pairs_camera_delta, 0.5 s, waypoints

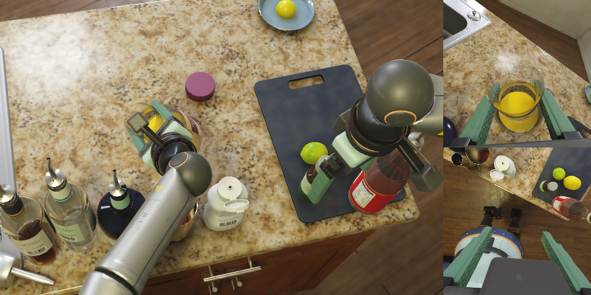R 165 43 790, -8 44 90, 82 -48 31, 80. L -136 -50 1017, -39 -39 84, 65 -76 -5, 54. Camera 1132, 8 -43 -90

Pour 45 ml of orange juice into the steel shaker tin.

R: position x=+1 y=+0 z=+0 rotation rx=+0.1 ry=+0.0 rz=+0.1 | L: position x=+36 y=+26 z=-3 rotation rx=+15.3 ry=+12.1 rz=-7.5 grip=-10
